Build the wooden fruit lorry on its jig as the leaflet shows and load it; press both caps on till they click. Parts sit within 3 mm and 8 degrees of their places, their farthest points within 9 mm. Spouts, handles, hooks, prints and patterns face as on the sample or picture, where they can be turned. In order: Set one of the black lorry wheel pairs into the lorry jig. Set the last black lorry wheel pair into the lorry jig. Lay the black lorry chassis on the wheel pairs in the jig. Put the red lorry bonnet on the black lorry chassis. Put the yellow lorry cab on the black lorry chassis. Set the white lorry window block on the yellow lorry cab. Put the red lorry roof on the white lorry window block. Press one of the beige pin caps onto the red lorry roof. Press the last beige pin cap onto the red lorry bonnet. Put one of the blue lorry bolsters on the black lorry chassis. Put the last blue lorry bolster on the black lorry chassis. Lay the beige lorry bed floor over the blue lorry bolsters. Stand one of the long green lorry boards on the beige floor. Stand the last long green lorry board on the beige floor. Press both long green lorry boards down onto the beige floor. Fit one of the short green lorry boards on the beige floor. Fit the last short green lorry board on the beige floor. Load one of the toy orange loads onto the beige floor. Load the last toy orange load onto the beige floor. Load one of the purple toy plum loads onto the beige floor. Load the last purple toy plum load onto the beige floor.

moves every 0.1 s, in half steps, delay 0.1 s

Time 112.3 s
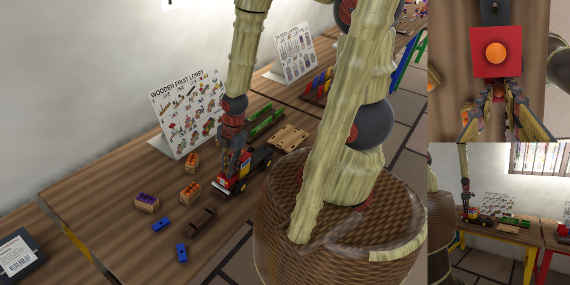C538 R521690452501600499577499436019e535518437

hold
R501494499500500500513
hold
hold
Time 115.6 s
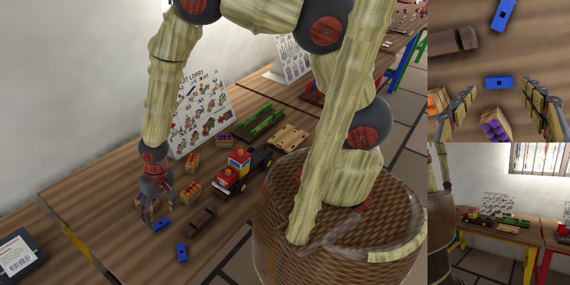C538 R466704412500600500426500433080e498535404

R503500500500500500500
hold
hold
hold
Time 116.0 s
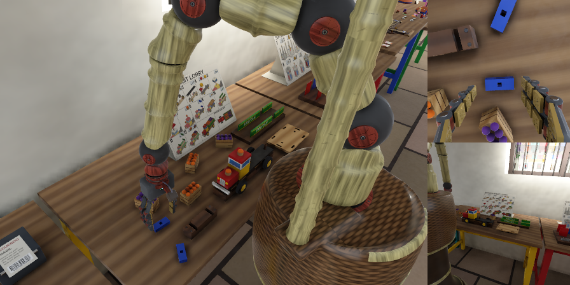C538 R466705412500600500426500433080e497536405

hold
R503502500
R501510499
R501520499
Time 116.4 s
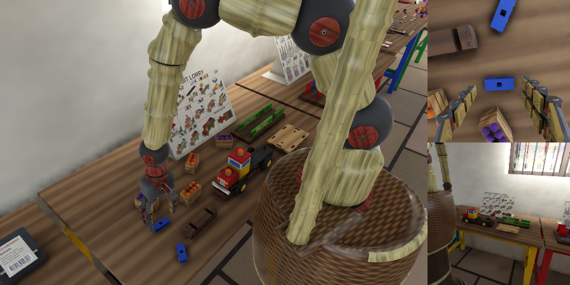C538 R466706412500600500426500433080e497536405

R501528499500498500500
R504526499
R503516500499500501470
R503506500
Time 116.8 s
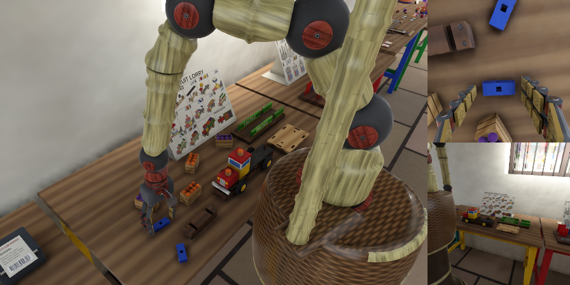C538 R465712412500600500427500432080e495541405

R503502500501500501500
hold
hold
hold
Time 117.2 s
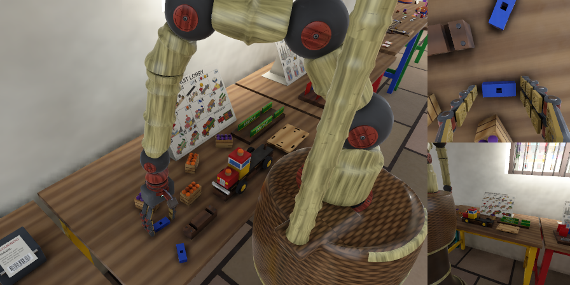C538 R466713412500600500426500432074e494542405

hold
hold
hold
hold
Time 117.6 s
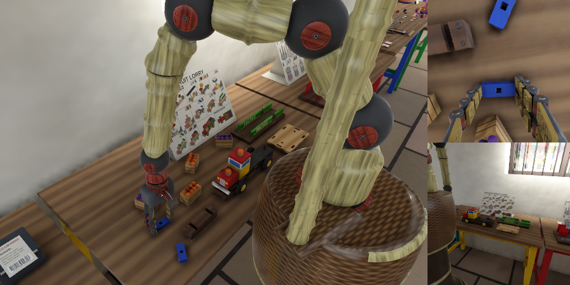C538 R466713412500600500426500432058e494542405

R503486500
R503472500500500500490
R506448503500502500500
R513428507500504500500
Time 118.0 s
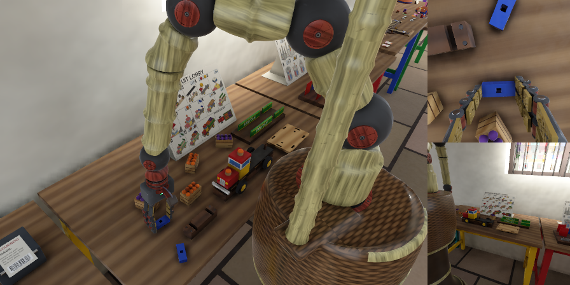C538 R466709412500600500426500432057e495540405

R525406520500512500500
R543396534499520499500
R565402554499532499500
R584418572499540499500
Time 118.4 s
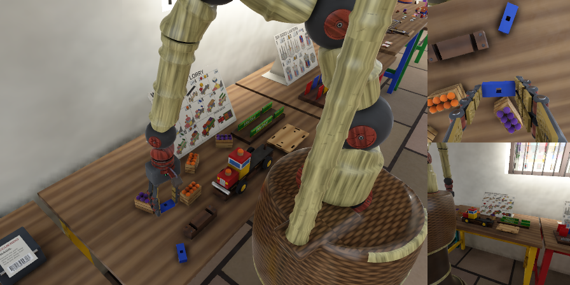C538 R471691416499600500420499440057e505525406

R598440583500548500500
R602454588501554499500
R604462589500556497500
R604462589500556497500
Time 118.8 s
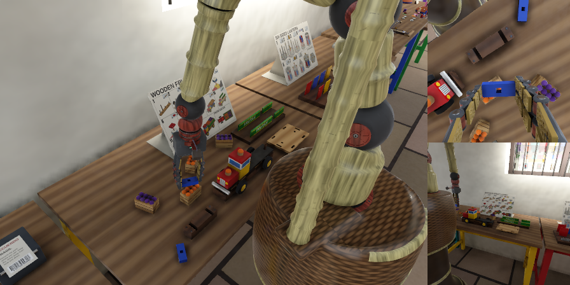C538 R490680433499600499405499470057e521513415

R607462589501554499500
R608462591503554497500
R608460591503556497500
R605460591500556497500
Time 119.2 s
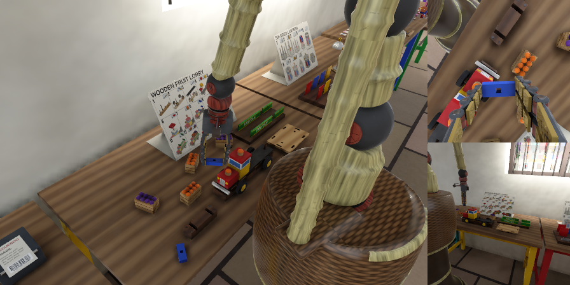C538 R511673451499600500400499507057e537506424

R607464589500556497500
R607470589500554497500
R600494585503548497500
R588522576503540497500
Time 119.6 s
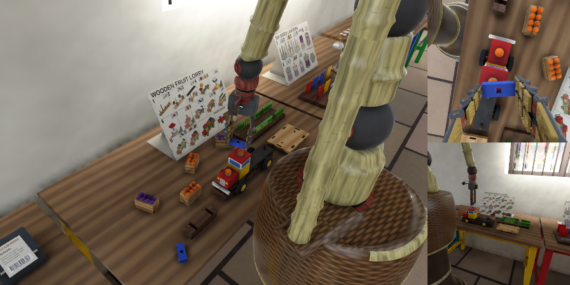C538 R531666468498600499410499544057e553502431

R569566556502532496500
R548592542500526497500
R529598522501518499500
R514584512503510500500
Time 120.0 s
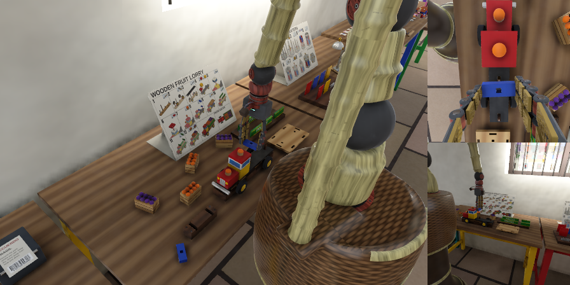C538 R543680479500600499421501562057e557510445

R506558500
R503536497
R503516497
hold
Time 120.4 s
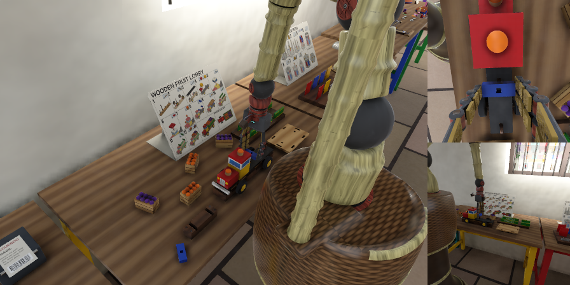C538 R544691480500600500423500564057e555520454

R500498500
hold
hold
hold
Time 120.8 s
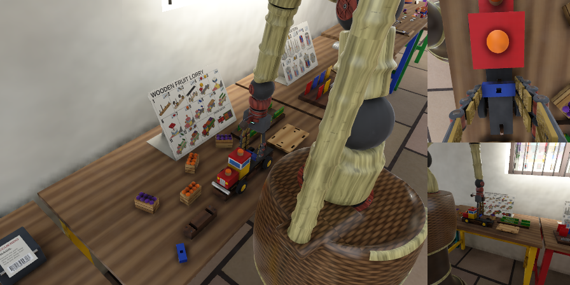C538 R544691480500600500423500564057e555521454

hold
R500498497
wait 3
R499500499
R499504499
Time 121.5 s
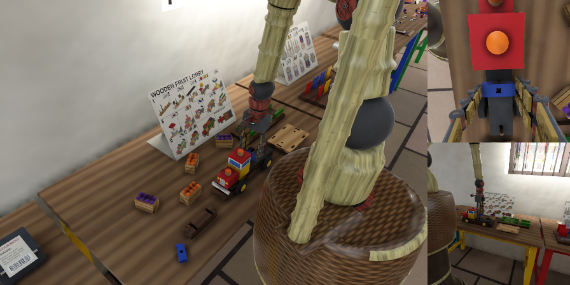C538 R544692480500600500423500564057e555521454

R499506499
R499508499
R499508499
R501510499
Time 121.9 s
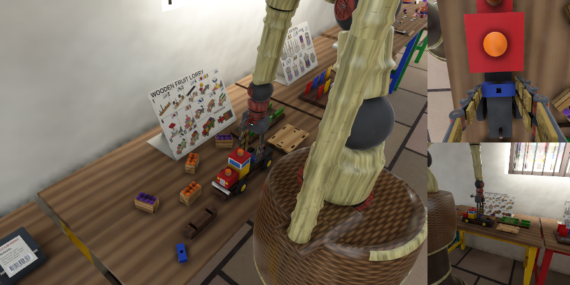C538 R543693480500600500423500564057e554523455

R501508499500500500500
R501510499
R501510499
R501508499
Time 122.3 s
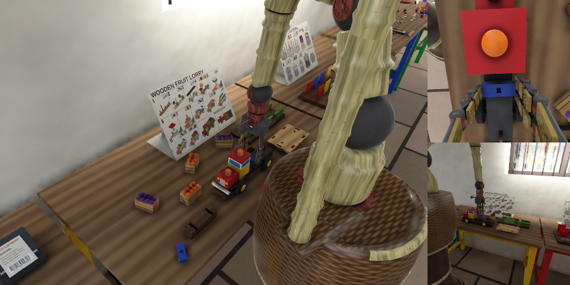C538 R543696480500600500423500564057e553525456

R501508499
R500508497
R500510497
R501508499
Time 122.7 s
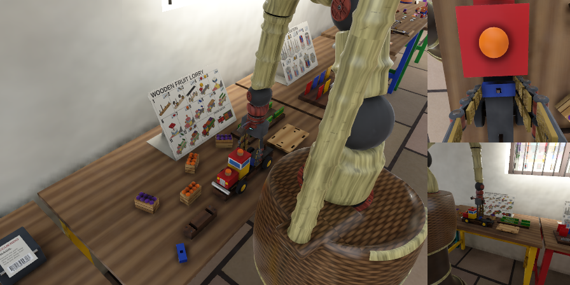C538 R543698480500600500423500564057e553527458

R501506499
R501502499
hold
hold
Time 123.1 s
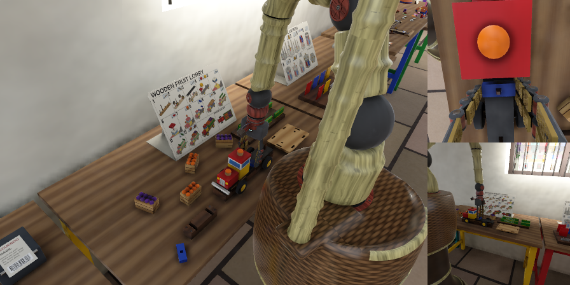C538 R543699480500600500423500564057e552528459

R501498499500500500511
hold
hold
hold
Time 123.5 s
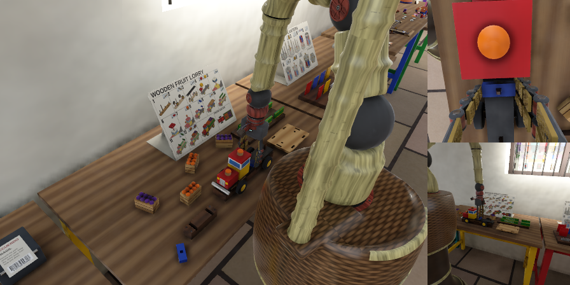C538 R543699480500600500423500564057e552528459

hold
hold
hold
hold
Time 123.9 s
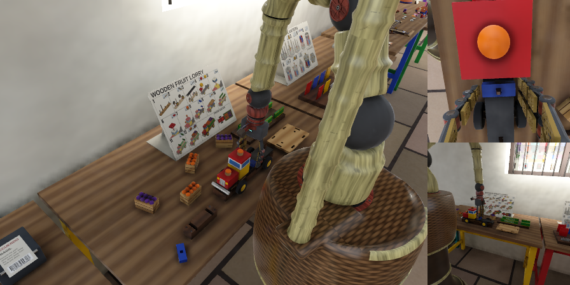C538 R543700480500600500423500564068e552528459

R501492499
R501482499
R501464499500500500478
R500442497
R499418493500496500500
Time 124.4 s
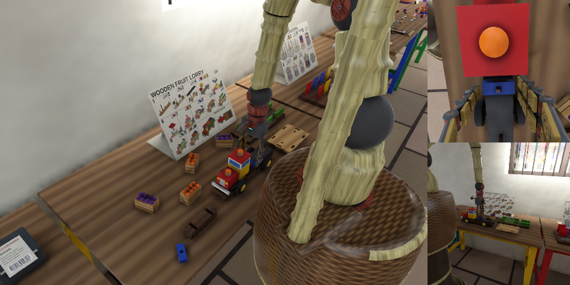C538 R543697480500600500423500564068e553525457

R496394490500492500500
R489380480500488500500
R480378464499482499500
R468400445497478500500
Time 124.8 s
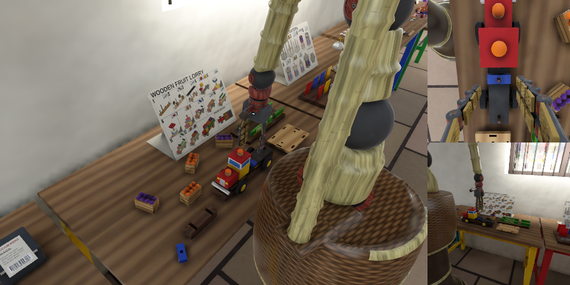C538 R542677478500600501420500560060e557510444

R455434429497474500500
R444478412497472500500
R436512401499468499500
R432536391499466501500
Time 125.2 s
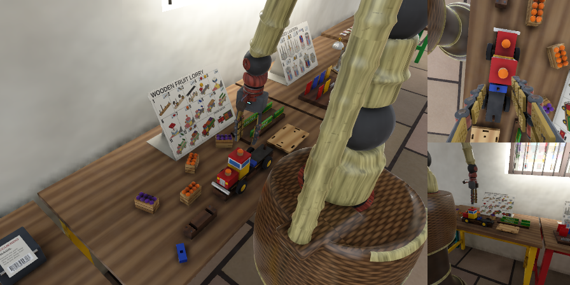C538 R534663465500600501411500546046e556499427

R434544386499464501500
R435544385499464501500
R435544385499466501500
R434544386497466503500
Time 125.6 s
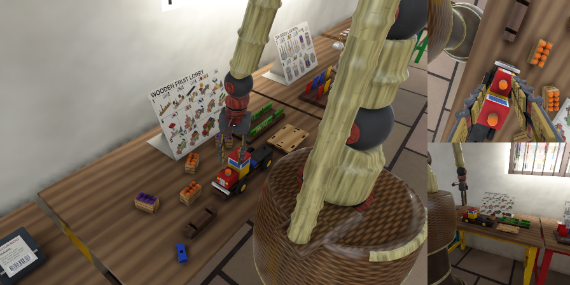C538 R521671443501600501403501523046e544502421

R434546386497464503500
R432544388497464503500
R434544386497466503500
R434544386497468503500
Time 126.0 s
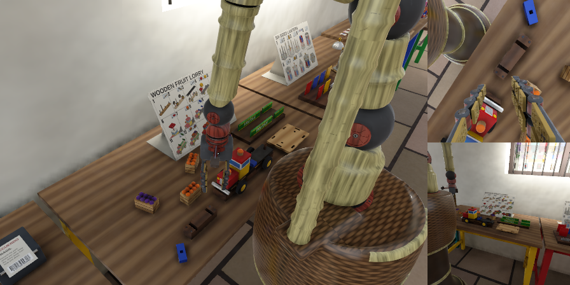C538 R507680422501600501400501499046e528509411

R434544386499470501500
R436548389499474501500
R441552394499480501500
R453558412497488503500
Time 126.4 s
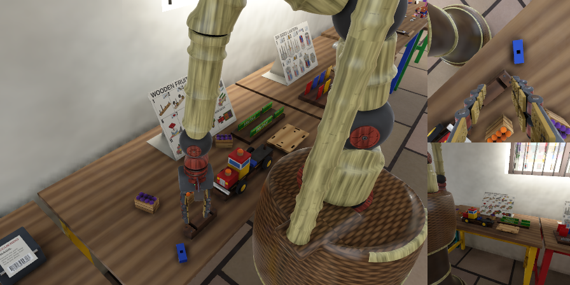C538 R493690400501600501402501479046e514518396

R465560437497494503500
R483552464
R493538484
R500522494
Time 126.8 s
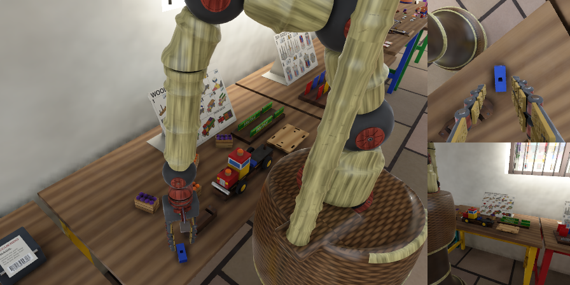C538 R485702387501600500404501473046e503529386

hold
hold
hold
hold
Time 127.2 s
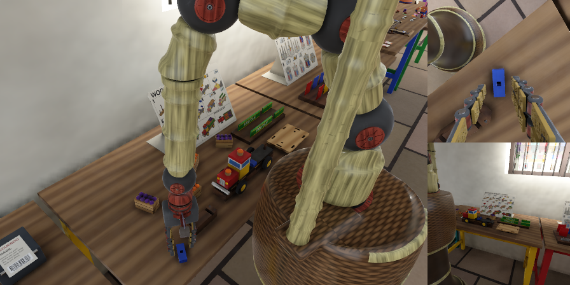C538 R485705386500600500404500473046e502532386

R501504499
R501512499
R503524500
R503530500
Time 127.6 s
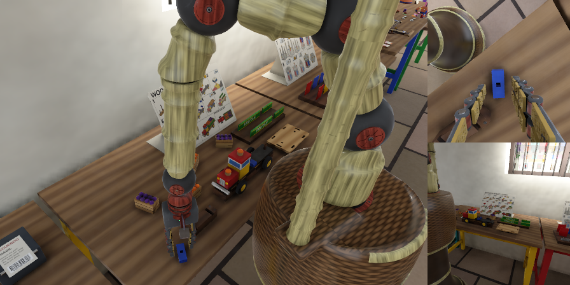C538 R485706386500600500404500473046e501533386

R503528500
R501518499500500500469
R501508499
hold
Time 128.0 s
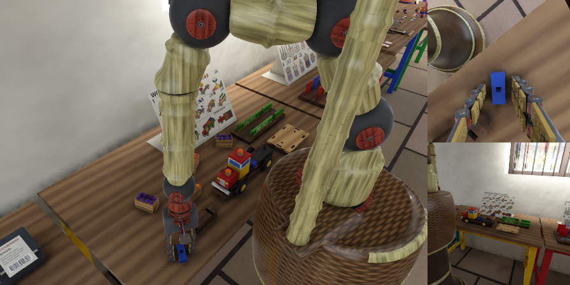C538 R485712386500600500404500473046e499539386

hold
R503498500
hold
R503498500
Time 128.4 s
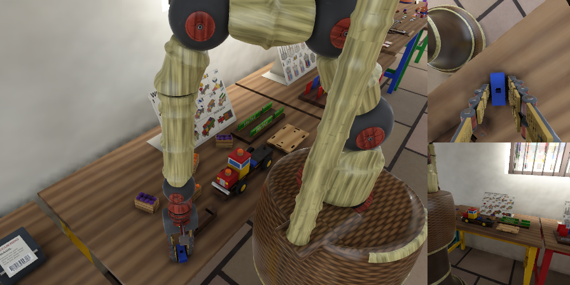C538 R485712386500600500404500473030e498539386

hold
hold
hold
hold
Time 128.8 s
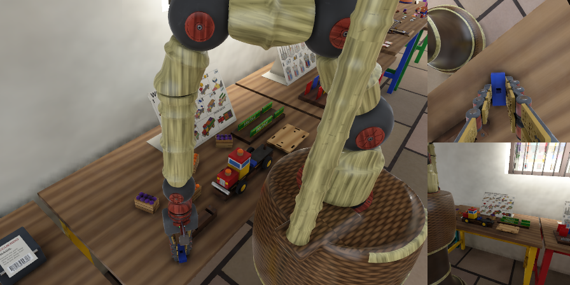C538 R485713386500600500404500473023e498539386

hold
R504496502501500501490
Re518506499
Re521506499
R501496499500500500500
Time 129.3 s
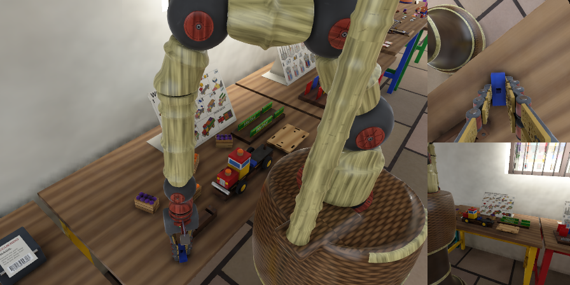C538 R485712386500600500404500473023e498539386

Re523506501
hold
hold
hold
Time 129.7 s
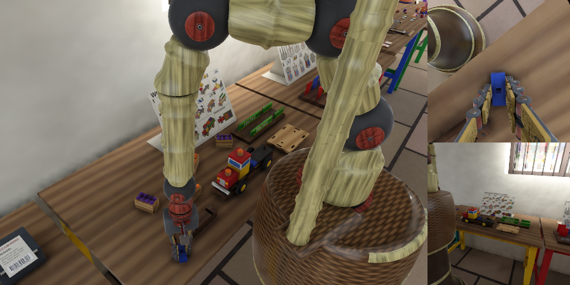C538 R485712386500600500404500473023e499539386

hold
R503488500
R503472500
R506448503
R510426510500498500500
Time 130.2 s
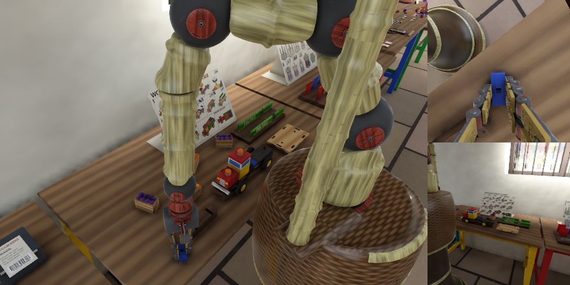C538 R485710386500600500404500473023e499537386

R520406527500496500500
R533394546500494500500
R550402574501492499500
R564420594501490499500
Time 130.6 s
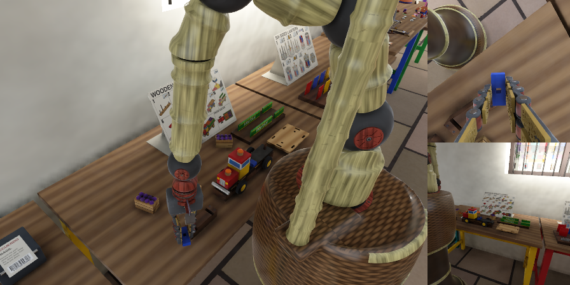C538 R488693391499600500404499471023e510521390

R572442608500488497500
R576454612500486497500
R578460617501484499500
R580462617504482499500
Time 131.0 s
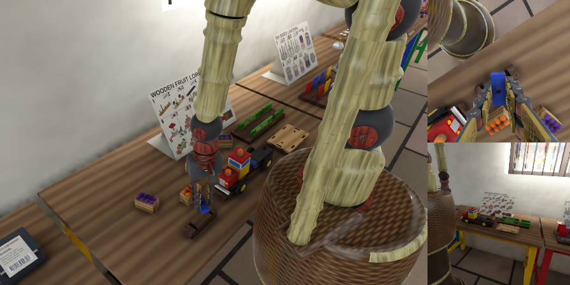C538 R501680411499600499407499463023e525509404

R582462615503482497500
R582460615503482497500
R580460617503482497500
R580460617503482497500
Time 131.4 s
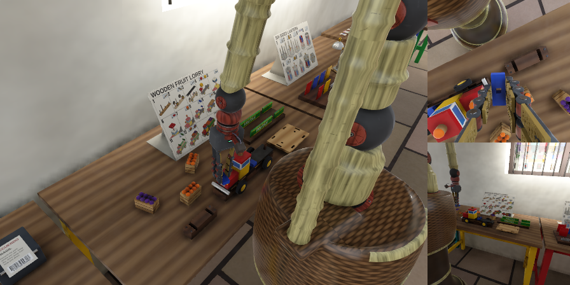C538 R517673433499600499412498452023e541503417

R582462615503482497500
R580462617503482497500
R580460617503482497500
R580460617503482497500
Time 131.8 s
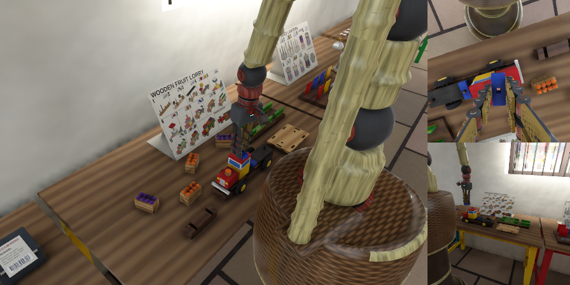C538 R532666456498600499419498442023e555499425

R580460617503482497500
R580464617503482497500
R579476612502484496500
R572498605502486496500
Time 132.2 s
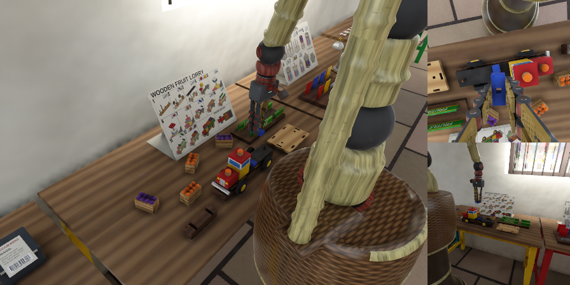C538 R547658479498600499427498432023e566498431

R561540588503486497500
R549578572501488499500
R534610548501490499500
R522620529
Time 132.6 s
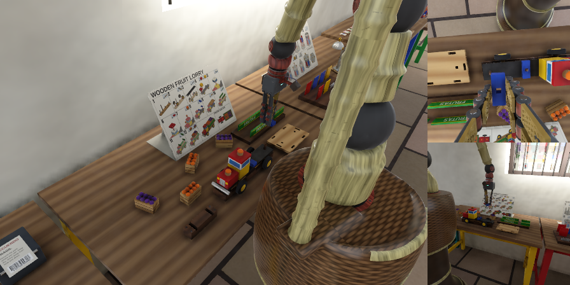C538 R559665498499600499434499425023e570505445

R511610512504496499500
R506588503
R501560499503498500500
R502538496
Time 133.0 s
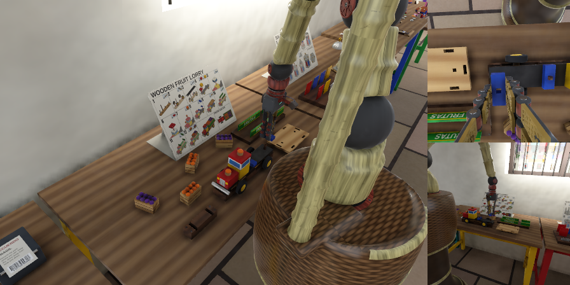C538 R562686502500600499436499423023e569521460

R500516500
hold
hold
R500498497
